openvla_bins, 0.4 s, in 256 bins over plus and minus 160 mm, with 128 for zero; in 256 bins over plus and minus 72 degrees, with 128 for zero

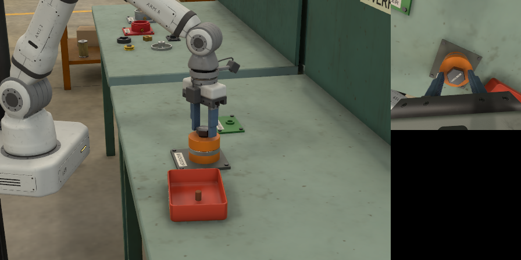R 21 -4 1596, 0 93 37, 64 28 -72, 51. Camera 680, 0 -93 -37

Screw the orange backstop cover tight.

128 128 128 128 52 97 119
